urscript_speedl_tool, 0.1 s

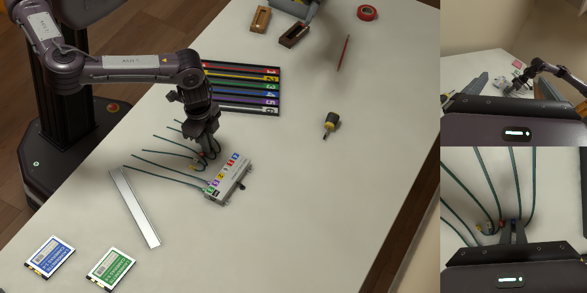R 68 1489 1256, 23 97 -4, 52 -9 85, 9. L 262 1213 1502, -32 7 -95, -87 -42 26, 110. Camera 2309, 5 76 64, 100 -7 0

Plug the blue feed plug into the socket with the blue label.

speedl(in_tool([-0.007, 0.002, -0.025, -0.01, -0.03, -0.36]), a=5) # right
rq_move(255) # right
speedl(in_tool([0.000, 0.000, 0.000, 0.00, 0.00, 0.00]), a=5) # left
rq_move(0) # left
